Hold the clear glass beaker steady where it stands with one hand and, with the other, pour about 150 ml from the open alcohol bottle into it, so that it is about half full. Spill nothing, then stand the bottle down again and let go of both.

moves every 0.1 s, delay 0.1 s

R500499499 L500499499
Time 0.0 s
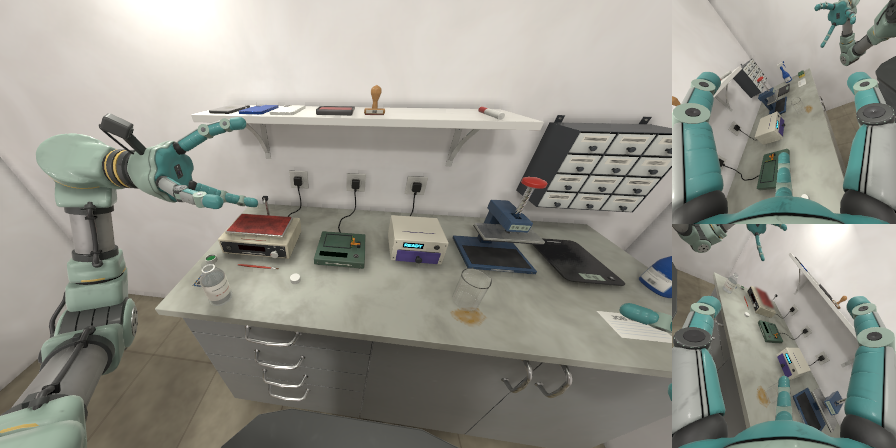C535 R580546274428507569566478572142t500418647i571541647m429541647e632610241 L464538330600507499499501400142t500582647i571459647m429459647e399597301

R499501499 L500501499
R499507499e500509500 L500507499e500508500
R499516498e500518500 L499516498e500517500
R500526498e499528500 L499526498e500527500
R500533499e497535499 L499533499e500533499
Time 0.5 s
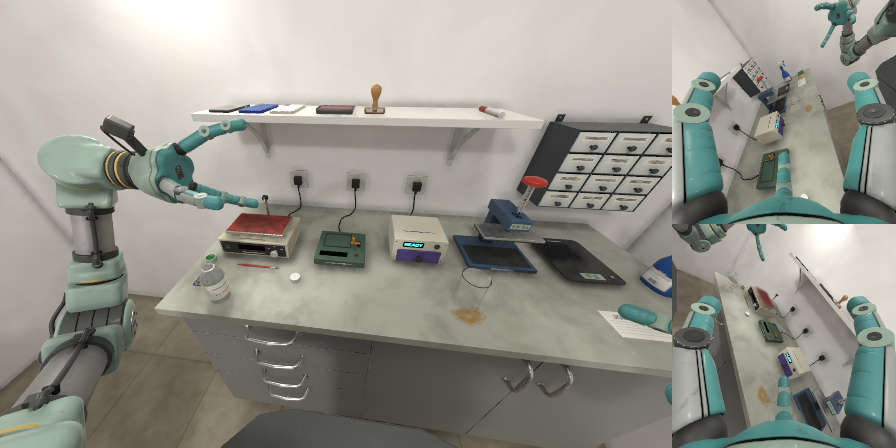C535 R580546274428507569566478572142t500418647i571541647m429541647e632611241 L464538331600507499499501400142t500582647i571459647m429459647e399597300

R500533499e497535499 L500533499e501533499
R500532499e497534499 L500531499e501532499
R500527498e499529500 L500527498e501529500
R500526498e500528500 L500526498e500527500
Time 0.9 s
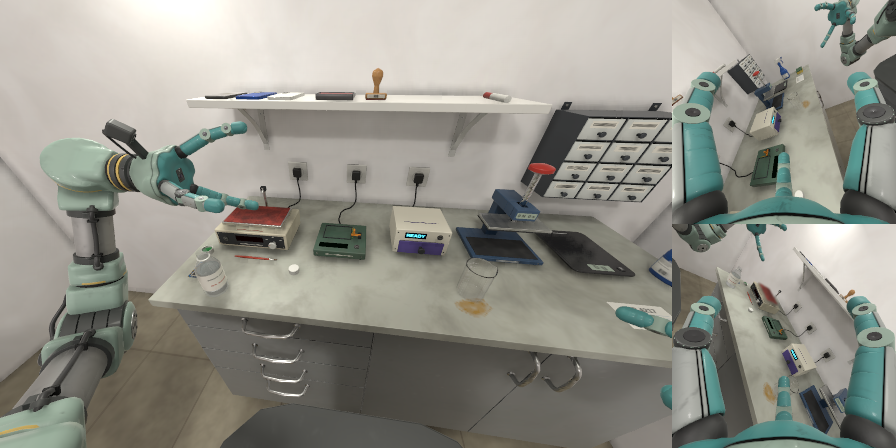C535 R580547274428507569566478572142t500418647i571541647m429541647e631612240 L464540331600507499499501400142t500582647i571459647m429459647e399598300

R499526498e500527500 L500526498e500527500
R499525499e501527500 L500525499e500526501
R499521499e504521502 L500521499e501523504
Re505513502 Le501515504
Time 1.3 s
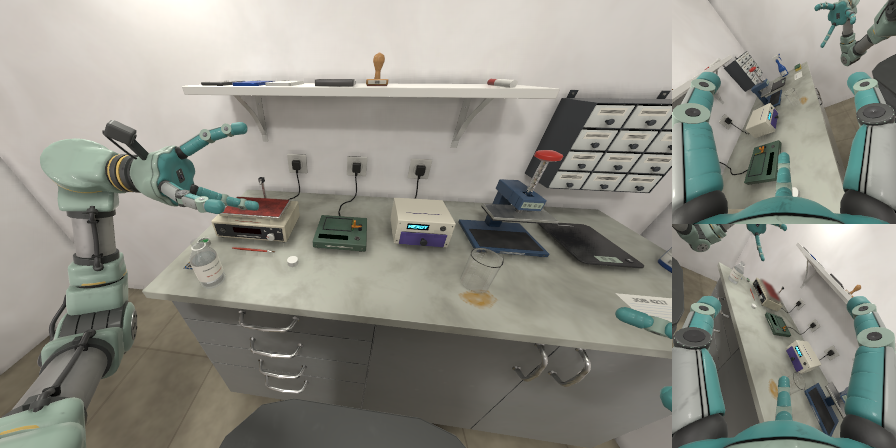C535 R580548274428507569566478572142t500418647i571541647m429541647e631612240 L464540330600507499499501400142t500582647i571459647m429459647e399598300

hold
hold
hold
hold
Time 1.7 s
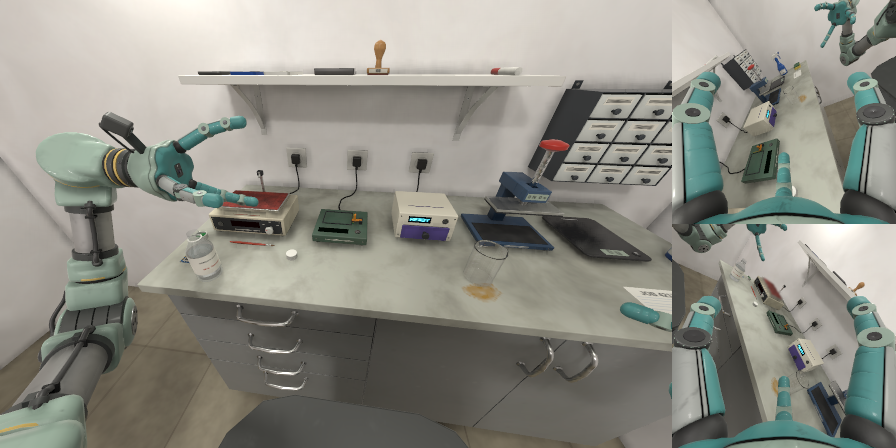C535 R580545274428507569566478572142t500418647i571541647m429541647e632610241 L464537330600507499498501400142t500582647i571459647m429459647e399596301

R501500500t500507500i494496500m506496500 L497500498500499502500t500492500i493504500m507504500
R502500503498501500500t500512500i490494500m510494500 L495500497499499504500t500488500i489506500m511506500
R504501507496501500500t500511500i490494500m510494500 L491499495498497508500t500489500i490506500m510506500
R506502510494502500500t500509499i491495499m509495499 L487499493497496512500t500491500i491505500m509505500
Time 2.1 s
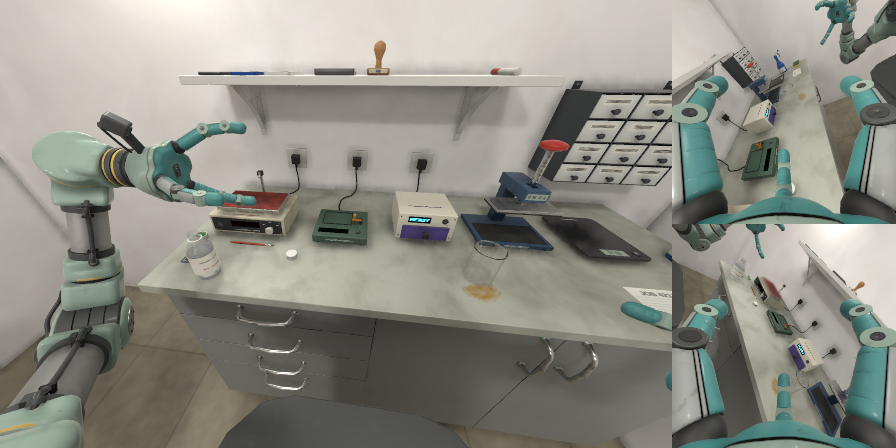C535 R581546275428508569567479572126t500429647i561535647m439535647e632609240 L463538330599510500500500400125t500571647i561465647m439465647e397595300

R508503515493503500500t500506500i497498500m503498500 L483499492496495517500t500494500i490506500m510506500
R511504520491504500500t500503500i500501500m500501500 L480500491495494520500t500495500
R513505525489505501500t500499501i493496501m507496501 L477500490495493522500t500495500i497502500m503502500
R515507528487505501500t500498500i498499500m502499500 L476501490495492523500t500496500
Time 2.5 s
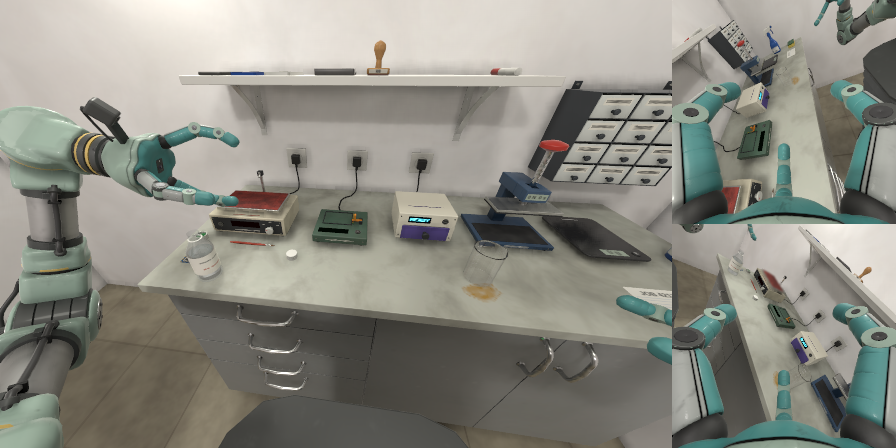C535 R584547281430514570569486571117t500434647i558533647m442533647e634608238 L457539328595530504506496400107t500564647i552470647m448470647e388584297

R516509530485506501500t500501500i496498500m504498500 L475502491496491523500t500499500i493504500m507504500
R517510531485506500500t500512500i488493500m512493500 L474504491497491523500i498501500m502501500
R517511531485506500500t500503500i497498500m503498500 L473506491498491523500t500498500i497502500m503502500
R517513531485506500500t500499499i504502499m496502499e509485495 L472508491499491523500t500488500i489506500m511506500
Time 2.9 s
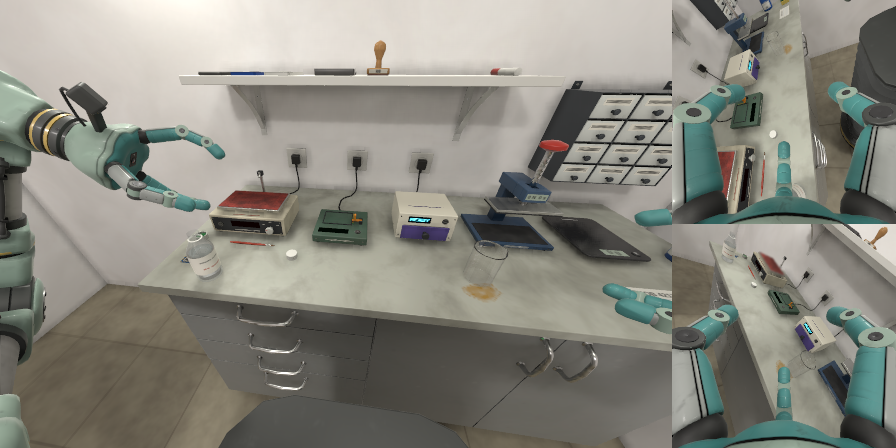C535 R589550290434524571573496569100t500439647i549529647m451529647e637604235 L450540326586550511515495401101t500562647i549472647m451472647e381574293

R517514531485506501500 L470510492500490523500t500497500i502499500m498499500
R517516531485506501500 L468513494501489522500
R517517532486507500500t500499500 L466518495503488521500
R517518532486506500500 L464523497505487519500
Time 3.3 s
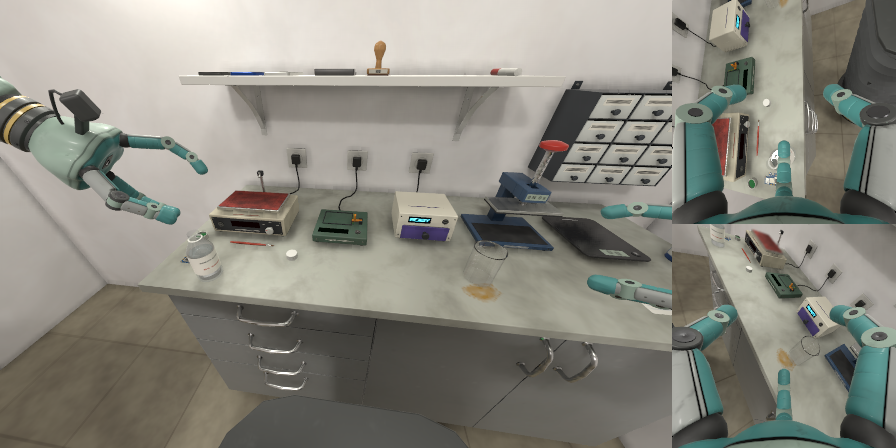C535 R594555300438535570576508564112t500435646i555532646m445532646e640599233 L440545324569569519526500404098t500558647i549472647m451472647e375563285

R517520532486506500500e507487499 L462530499508485516500e478501459
R517520531486506500500e506484504 L462535502510484512500e475506448
R515519527487506500500 L466535504511485508500e474501437
R512516522489505500500 L473531505510488504500e475485428
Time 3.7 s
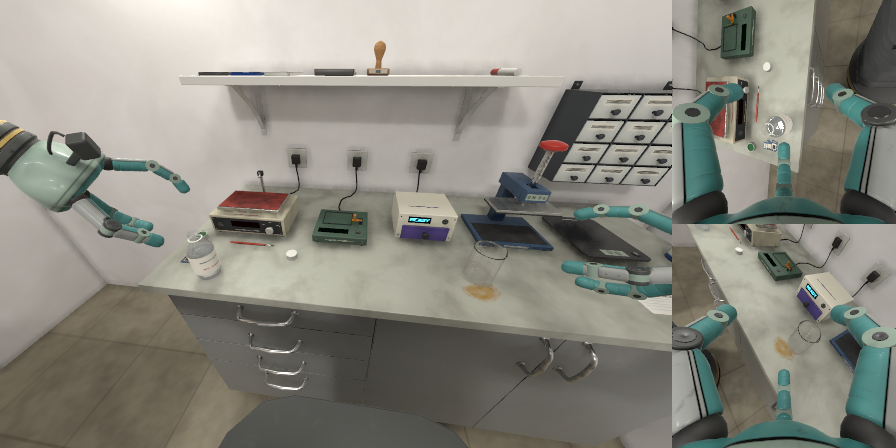C535 R599562311442546567580518557113t500435646i556532646m444532646e642594233 L428555325553577535541514410101t500559647i551471647m449471647e367562273

R511514518491504500500 L479527504509490501500e481466422
R510514517491504500500 L482526505509490498500e487456423
R512517520491504500500 L482529507510489495500e494455427
R513520523489504501500 L481533509511488492500e500462438
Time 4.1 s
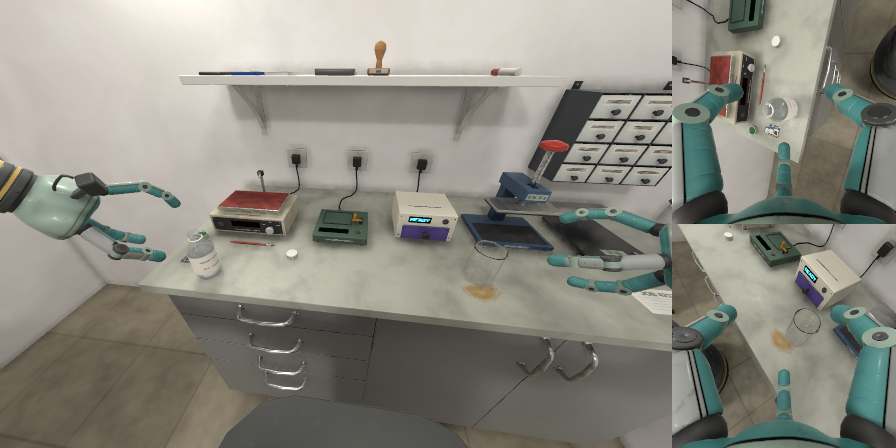C535 R604568318445554564583525550113t500435646i556532646m444532646e643590236 L420565329546573551552524418101t500559647i551471647m449471647e360551244

R514523526488505501500 L480537512512487488500e502475449
R515525528487505501500 L480539513512486485500e502488461
R514526527488505500500 L481540513512486483500
R513525525489505500500 L482539513511486482500
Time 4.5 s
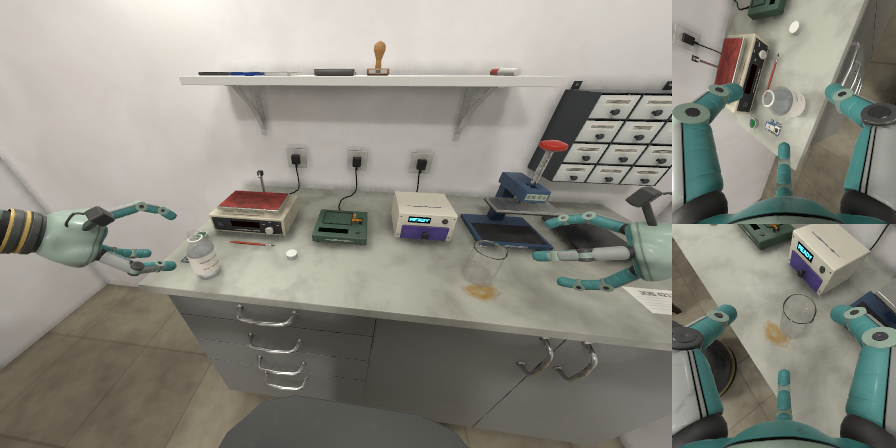C535 R608576327447562559585532543113t500435646i556532646m444532646e643587240 L414577333547559565567525430101t500559647i551471647m449471647e360545229

R511521521490504500500 L485535513510487483500
R509517517492504500500 L488530512509489484500
R507512512494503500500 L491523509507491488500
R505508508 L494515506505494491500
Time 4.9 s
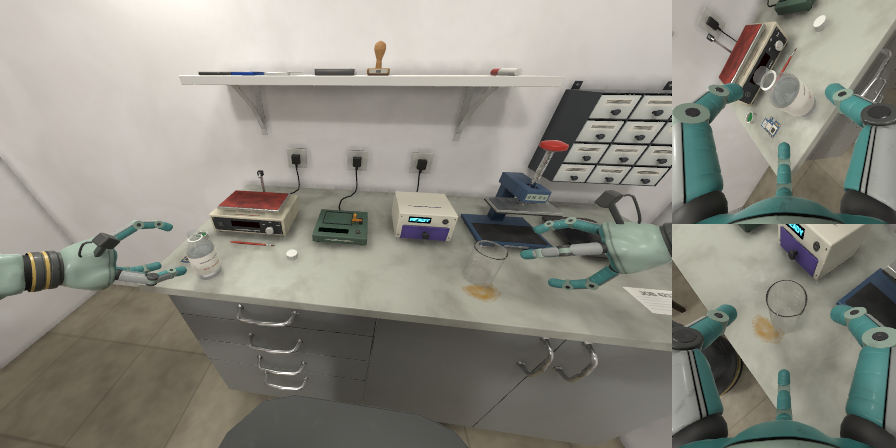C535 R611582332449567555586536536113t500435646i556532646m444532646e643586244 L411586337547546575578519440101t500559647i551471647m449471647e360547227

R503504504 L496508503503496495500
L498503501
hold
hold
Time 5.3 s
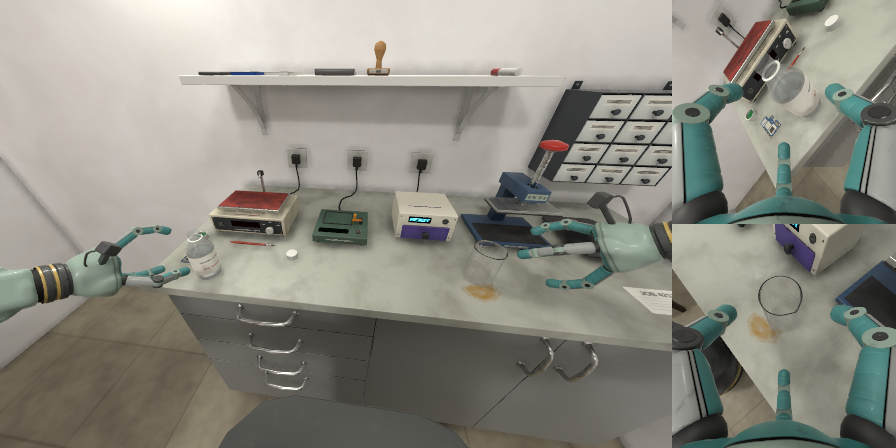C535 R612584334450568554587536534113t500435646i556532646m444532646e642585246 L409589339546540579581516444101t500559647i551471647m449471647e360549227

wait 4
R500498498 L500498498
hold
hold
R497501500 L502501501
R494505502499500500500 L505506505
R489512507 L510513513
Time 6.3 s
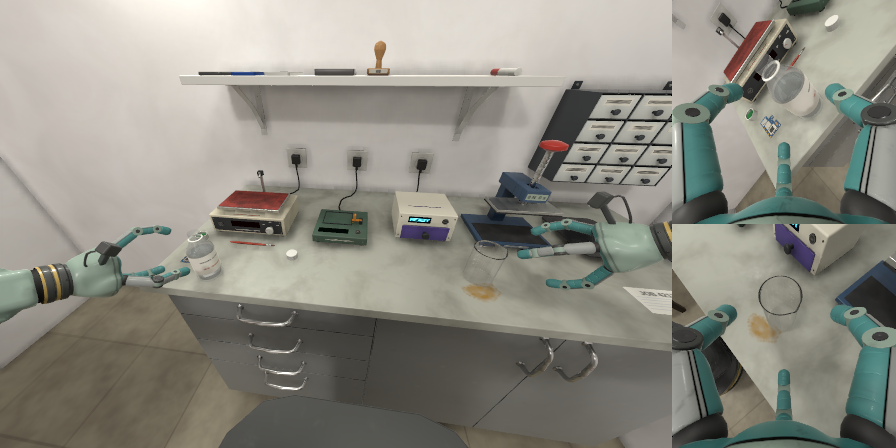C535 R612584334450568554587536534113t500435646i556532646m444532646e642585246 L409589339546540579581516444101t500559647i551471647m449471647e360549227

R485518510 L513519519
R483520513 L516521522500501499500
R484520513 L516519521e499517534
R485518512 L515516521
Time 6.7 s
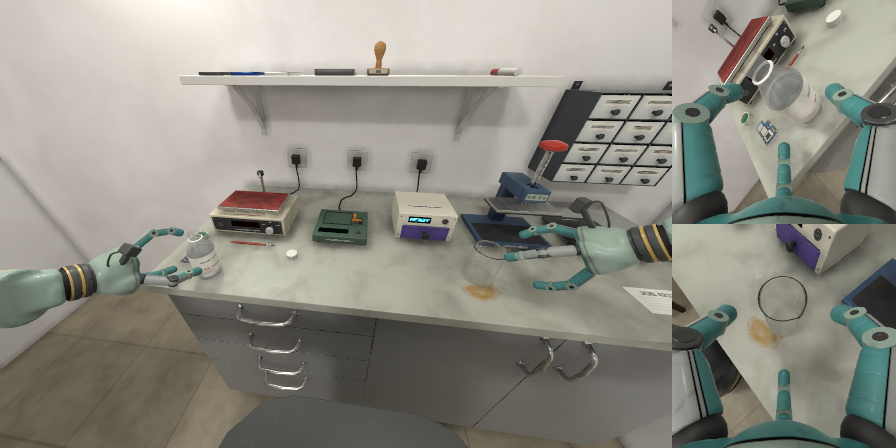C535 R607590338450568553587537534113t500435646i556532646m444532646e640589249 L414596345547540579581516444101t500559647i551471647m449471647e360550238

R485518512e489515513 L514512522
R486517512e489515513 L513509522
R488515511 L512506521500499501500
R491512509 L510504517
